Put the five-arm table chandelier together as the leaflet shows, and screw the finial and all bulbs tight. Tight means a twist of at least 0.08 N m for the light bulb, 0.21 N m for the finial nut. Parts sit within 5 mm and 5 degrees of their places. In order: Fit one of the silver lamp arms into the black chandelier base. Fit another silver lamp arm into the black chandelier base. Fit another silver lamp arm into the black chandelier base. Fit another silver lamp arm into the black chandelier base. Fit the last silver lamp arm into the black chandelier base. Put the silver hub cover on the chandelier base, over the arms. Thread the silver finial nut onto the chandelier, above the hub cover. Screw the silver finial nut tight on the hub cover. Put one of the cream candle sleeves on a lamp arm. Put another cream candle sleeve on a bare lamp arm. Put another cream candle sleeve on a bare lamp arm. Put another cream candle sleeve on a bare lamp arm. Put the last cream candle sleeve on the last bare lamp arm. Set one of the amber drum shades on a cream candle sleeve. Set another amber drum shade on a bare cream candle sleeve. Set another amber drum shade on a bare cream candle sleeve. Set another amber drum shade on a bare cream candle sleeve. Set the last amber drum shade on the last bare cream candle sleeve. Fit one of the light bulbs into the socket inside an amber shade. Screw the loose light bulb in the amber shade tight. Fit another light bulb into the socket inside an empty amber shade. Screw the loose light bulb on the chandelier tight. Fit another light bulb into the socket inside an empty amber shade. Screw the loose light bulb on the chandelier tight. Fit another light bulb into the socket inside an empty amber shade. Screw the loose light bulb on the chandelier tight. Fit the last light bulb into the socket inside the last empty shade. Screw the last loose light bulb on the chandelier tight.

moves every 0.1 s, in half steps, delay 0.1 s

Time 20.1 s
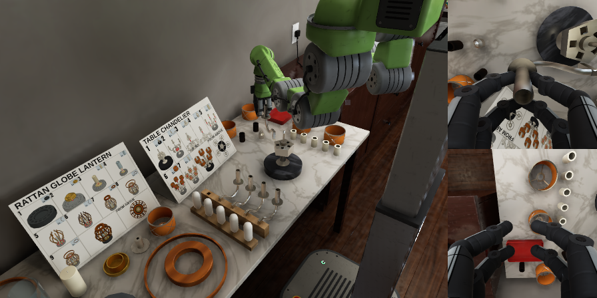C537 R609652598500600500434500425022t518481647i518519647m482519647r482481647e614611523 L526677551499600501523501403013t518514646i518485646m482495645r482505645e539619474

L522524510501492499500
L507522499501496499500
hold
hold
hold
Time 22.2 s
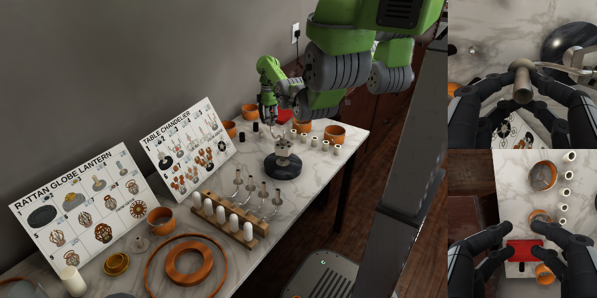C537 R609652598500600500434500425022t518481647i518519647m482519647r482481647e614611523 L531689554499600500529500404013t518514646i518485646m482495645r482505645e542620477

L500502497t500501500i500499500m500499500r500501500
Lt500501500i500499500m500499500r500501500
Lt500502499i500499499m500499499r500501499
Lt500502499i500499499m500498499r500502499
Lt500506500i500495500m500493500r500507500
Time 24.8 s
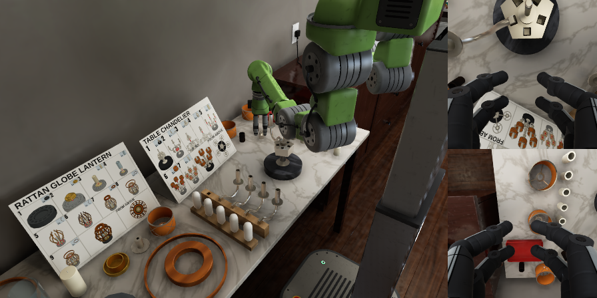C537 R609652597500600500434500425022t518481647i518519647m482519647r482481647e614611523 L518683523499600502488501401035t518525646i518474647m482474647r482526647e540630451

L456538384497546500500
L455538382499546501500
L455536385499544501500
L459534393497540503500
L465530406497536503500
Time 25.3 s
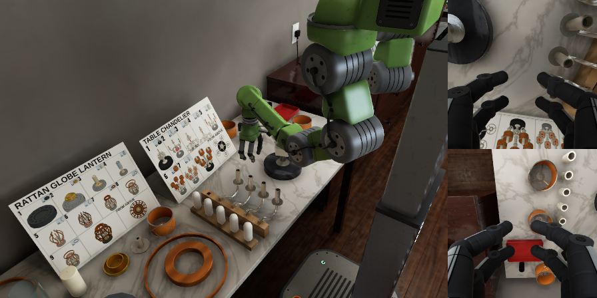C537 R609652598500600500434500425022t518481647i518519647m482519647r482481647e614611524 L507692493500600502449502414035t518525646i518474647m482474647r482526647e544636427

L473524427497528500500
L482516449497520500500
L489508472499510501500
hold
hold
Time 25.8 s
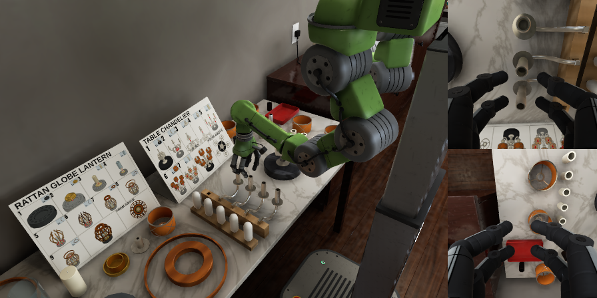C537 R609652598500600500434500425022t518481647i518519647m482519647r482481647e614611524 L501697479500600501434501425035t518525646i518474647m482474647r482526647e548637417

hold
Re500502500 L500518497e499490501
L500538497
L501552499500500500500
L500558500
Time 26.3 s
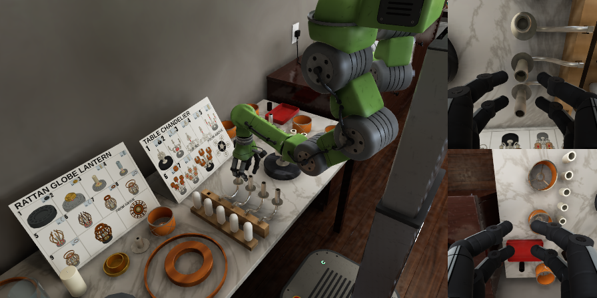C537 R609652598500600500434500425022t518481647i518519647m482519647r482481647e614611524 L501702479500600500434500425035t518525646i518474647m482474647r482526647e548636417

L500550500500500500500
L500538497
L502520496
hold
hold
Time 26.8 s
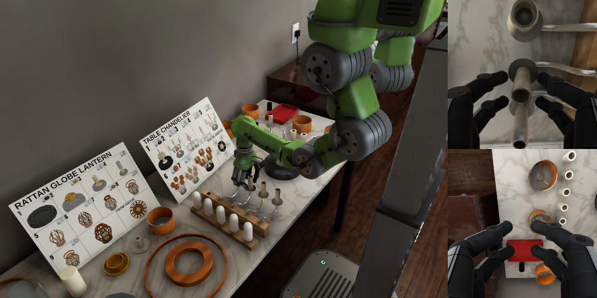C537 R609652598500600500434500425022t518481647i518519647m482519647r482481647e614611524 L501712479500600499434500425035t518525646i518474647m482474647r482526647e547640418

Lt500498500i500503500m500503500r500497500
Lt500496501i500505500m500505500r500495500
Li500505500
Lt500496500i500505500m500505500r500495500
Lt500494500i500505500m500505500r500495500
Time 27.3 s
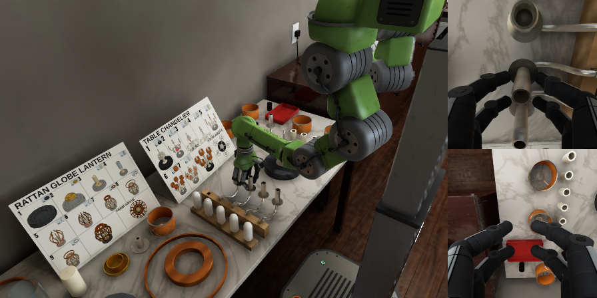C537 R609652598500600500434500425022t518481647i518519647m482519647r482481647e614611524 L501712479500600500434500425027t518522647i518479647m482478647r482522646e547640418

Lt500494500i500505500m500505500r500495500
Lt500495500i500505500m500505500r500495500
Lt500494500i500505500m500505500r500495500
Lt500499500i500501500m500505500r500495500
Lt500500499m500505500r500495500
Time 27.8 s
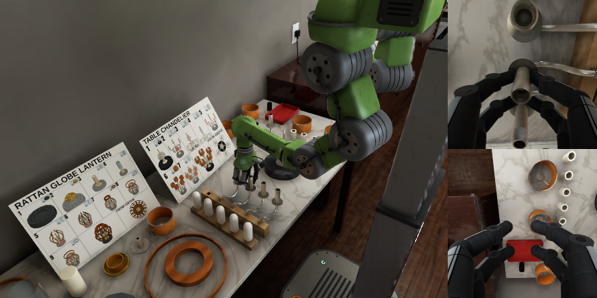C537 R609652598500600500434500425022t518481647i518519647m482519647r482481647e614611524 L501712479500600500434500425016t518515648i518483647m482486647r482514647e547640418

Lm500505500r500495500
Lm500505500r500495500
Lm500505500r500495500
Lm500505500r500495500
Lt500494498i500510497m500507497r500493497
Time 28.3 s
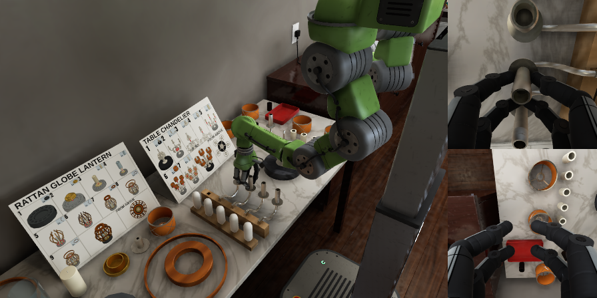C537 R609652598500600500434500425022t518481647i518519647m482519647r482481647e614611524 L501712479500600500434500425017t518517647i518483647m482493647r482507647e547640418

Lt500488496i500518493m500515492r500485492
Lt500483493i500524488m500521487r500479487
Li500523489
Lt500483493i500524489m500521489r500479489
Lt500488495i500517493m500514493r500486493
Lt500493497i500511496m500508496r500492496
L499496499
L499482499i500512496
L500468497t500492497
L501458499t500490497m500510496r500490496
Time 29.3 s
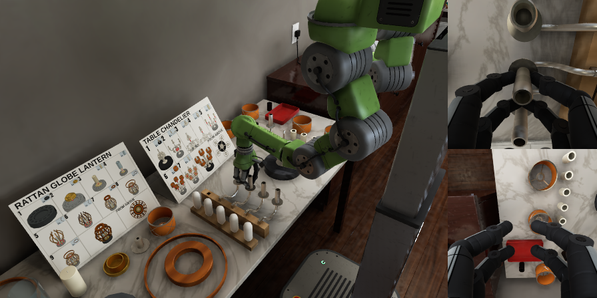C537 R609652598500600500434500425022t518481647i518519647m482519647r482481647e614611524 L501711479500600500434500425014t518516647i518485647m482494646r482506646e547639418

L504454499t500491497i500511496m500509496r500491496
L510454502t500490496i500512495m500510495r500490495
L521456508500502500500t500489495i500515494m500512494r500488494
L543458521500504500500t500487495i500517493m500515493r500485493
L564462534499506499500t500486494i500519492m500517492r500483492
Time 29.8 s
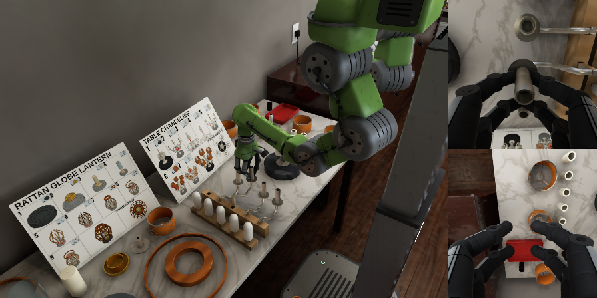C537 R609652598500600500434500425022t518481647i518519647m482519647r482481647e614611524 L503699480500600500433500425014t518515647i518486647m482494646r482506646e548636417

L584458543499508499500t500484493i500521490m500519490r500481490
L596452549500508500500t500483492i500523489m500521488r500479488
L600450556501508499500
L597450561500508497500
L594448567500508497500r500480489
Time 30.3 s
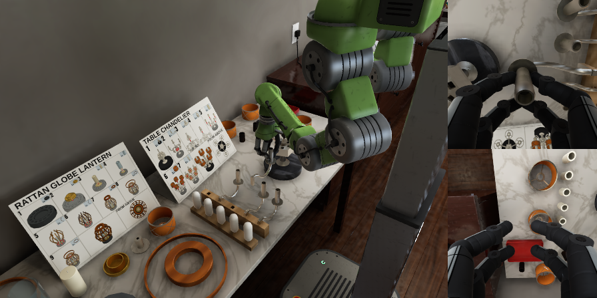C537 R609652598500600500434500425022t518481647i518519647m482519647r482481647e614611524 L525688493499600500429499430013t518515647i518486646m482495645r482505645e549634419

L590448572500508497500
L583448579500510497500
L578448583500510497500
L574448587501508499500
L569448591501508499500
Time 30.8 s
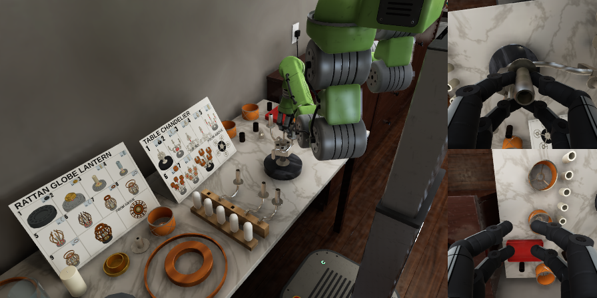C537 R609652598500600500434500425022t518481647i518519647m482519647r482481647e614611524 L549674513500600499423499436013t518515647i518486646m482495645r482505645e550628438

L564448593503508497500
L556450594503508497500
L547462584501508499500
L539480572501506499500
L527512548503504497500
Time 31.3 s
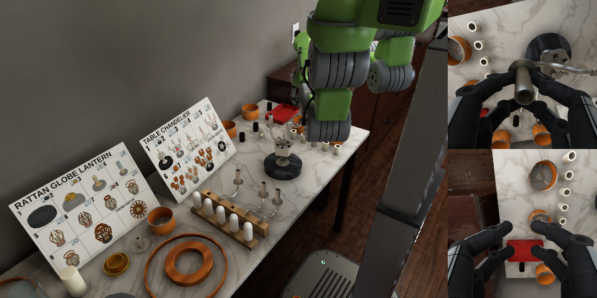C537 R609652598500600500434500425022t518481647i518519647m482519647r482481647e614611523 L565662538500600499419500442013t518515647i518486646m482495645r482505645e556617463

L515538529504504499500
L506564510
L501576501
L497570497
L497550497
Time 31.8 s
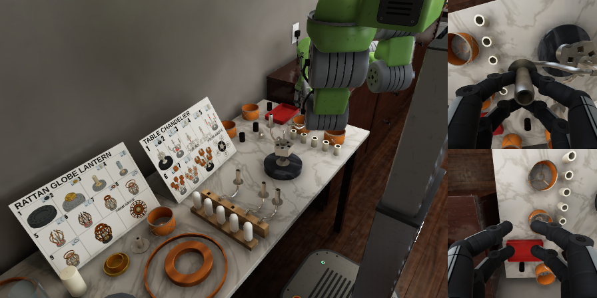C537 R609652598500600500434500425022t518481647i518519647m482519647r482481647e614611523 L570674546501600499417500444013t518515647i518486646m482495645r482505645e559620470

L497526497
L499508499
L500500497
hold
L499498496
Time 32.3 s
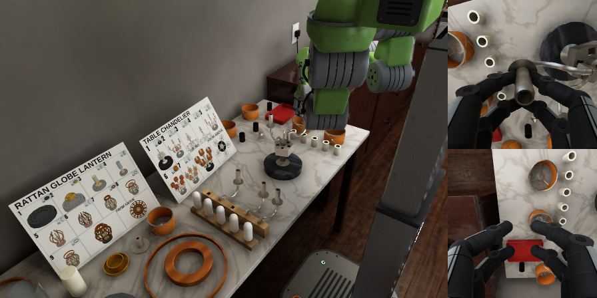C537 R609652598500600500434500425022t518481647i518519647m482519647r482481647e614611523 L569681546501600500417501444013t518515647i518486646m482495645r482505645e558623469

hold
hold
L497498497
hold
hold
hold
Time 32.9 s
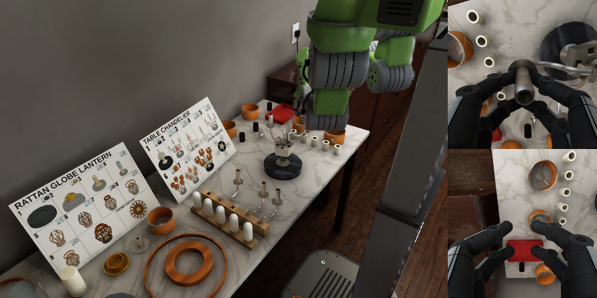C537 R609652598500600500434500425022t518481647i518519647m482519647r482481647e614611523 L569681546501600500417501444013t518515647i518486646m482495645r482505645e558623469

L503500495498500504500
L505506493497500505500
L503510495
L502514496
L500516497
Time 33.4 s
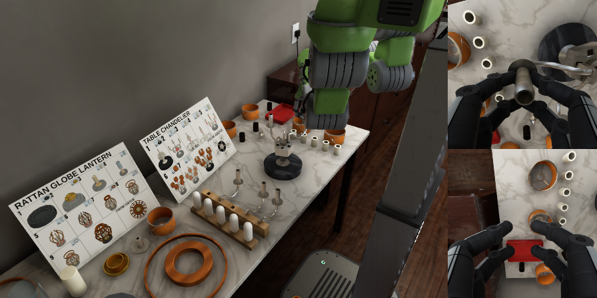C537 R609652598500600500434500425022t518481647i518519647m482519647r482481647e614611523 L570683545499600499417498444013t518515647i518486646m482495645r482505645e559623469

L500516497
L500508497t500482492i500522491m500520489
hold
hold
hold
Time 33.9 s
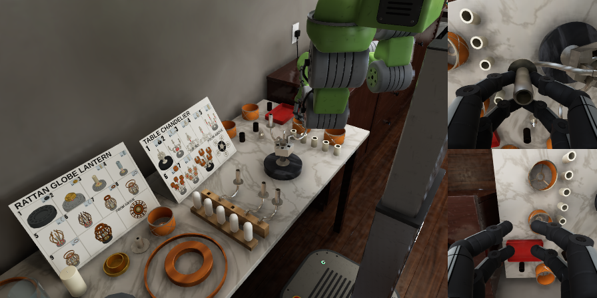C537 R609652598500600500434500425022t518481647i518519647m482519647r482481647e614611523 L570686545499600499417498444013t518514646i518485647m482495645r482505645e559624469

hold
L499508496501500499500
L498516494503500497500
L498520494t500483492i500523489
L499520496t500487494i500518492m500516492r500484492
L500512497t500496498i500506498m500506498r500494498
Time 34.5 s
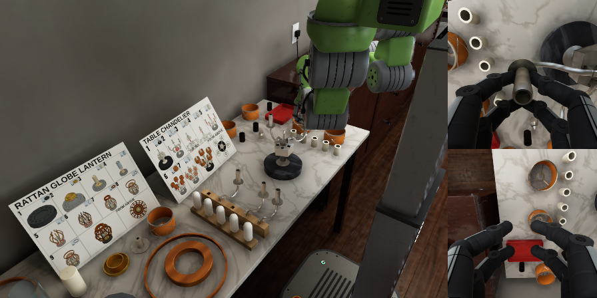C537 R609652598500600500434500425022t518481647i518519647m482519647r482481647e614611523 L569689545500600500417500444013t518514646i518485647m482495645r482505645e559626468

Lt500501500i500499500m500499500r500501500
Li500499500m500499500r500501500
L499498496t500502500i500499500m500499499r500501499
Lt500502500i500499500m500498500r500502500
Lt500506500i500496500m500493500r500507500
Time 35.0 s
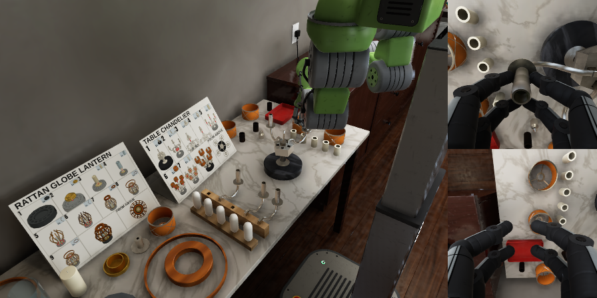C537 R609652598500600500434500425022t518481647i518519647m482519647r482481647e614611523 L569691545500600500417500444018t518516647i518482647m482493646r482507646e559626468

Lt500508500i500492499m500486500r500514500
Lt500505500
Lt500501500i500498500m500491501r500509501
Li500501500
hold
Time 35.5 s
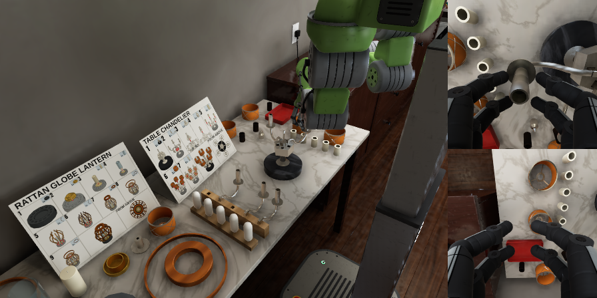C537 R609652598500600500434500425022t518481647i518519647m482519647r482481647e614611523 L569691545500600500417500444032t518523647i518475647m482479646r482521646e558626468

Lm500499500r500501500
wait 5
L501498499
hold
hold
hold
L499480496t500503500i500498500m500497500r500503500
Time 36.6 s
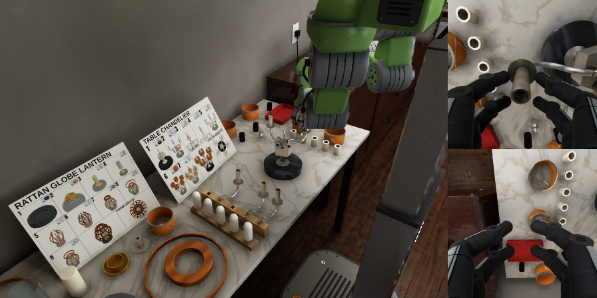C537 R609652598500600500434500425022t518481647i518519647m482519647r482481647e614611523 L569691545500600500417500444030t518523647i518476647m482477647r482523647e559626468

L499460496
L500440497i500498500
L499430496
L494430490500508500500
L484444482499518499500
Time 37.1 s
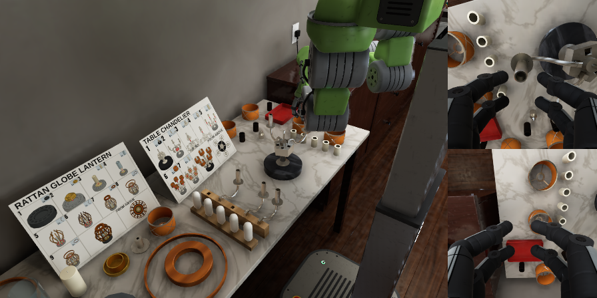C537 R609652598500600500434500425022t518481647i518519647m482519647r482481647e614611523 L569678545500600501417501444035t518526647i518474647m482474647r482526647e558623468

L471466473497534500500
L457488463499548501500
L445506450499562501500
L433514442499572501500
L429518437499578501500
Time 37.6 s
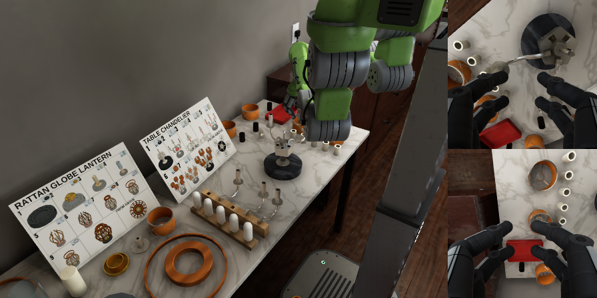C537 R609652598500600500434500425022t518481647i518519647m482519647r482481647e614611523 L559673536500600501401500483035t518526647i518474647m482474647r482526647e554623461

L430518436500582500500
L430518436499582501500
L429520437499582501500
L429520437499582501500
L429520437500580503500
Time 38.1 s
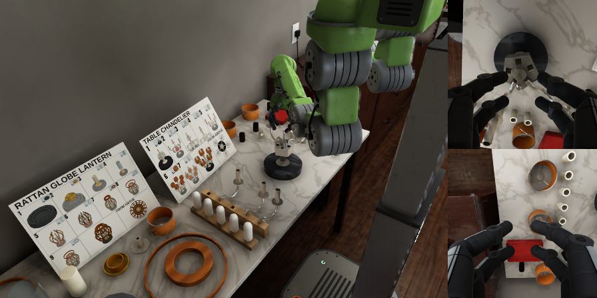C537 R609652598500600500434500425022t518481647i518519647m482519647r482481647e614611524 L539678520501600501417501555035t518526647i518474647m482474647r482526647e548625445

L429518437500580503500
L429518437499580501500
L429518437499582501500
L430520436500582500500
L430518436500580500500e496510466
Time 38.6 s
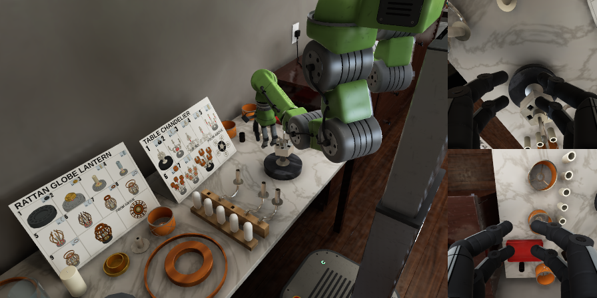C537 R609652598500600500434500425022t518481647i518519647m482519647r482481647e614611524 L520683504501600500477500597035t518526647i518474647m482474647r482526647e545625431

L432518438500580503500e496514471
L430518439500580503500e497512476
L433518442499576501500e497506481
L444526448499566501500
L457534460499552501500
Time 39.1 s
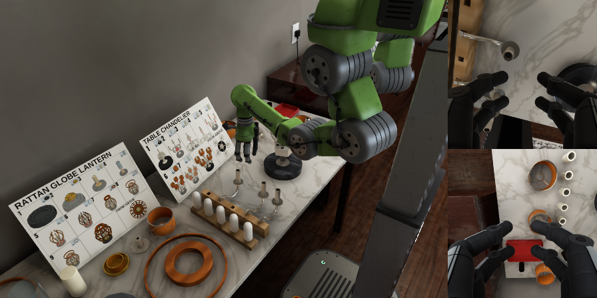C537 R609652598500600500434500425022t518481647i518519647m482519647r482481647e614611524 L502688488501600500547499588035t518526647i518474647m482474647r482526647e544628424

L473540476501534501500
L487538485501516501500
L496524493
hold
hold
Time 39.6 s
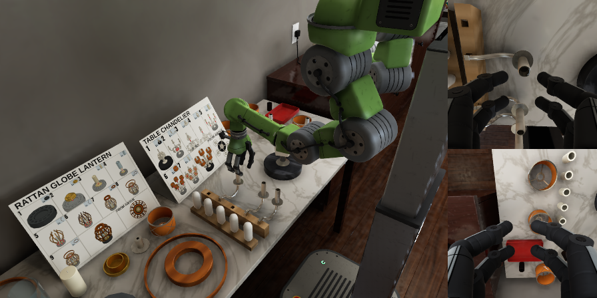C537 R609652598500600500434500425022t518481647i518519647m482519647r482481647e614611524 L497697483501600500564499576035t518526647i518474647m482474647r482526647e544630422

hold
L500518497500504500500
L500538497500506503500
L499550499500504503500
L499554499501502501500
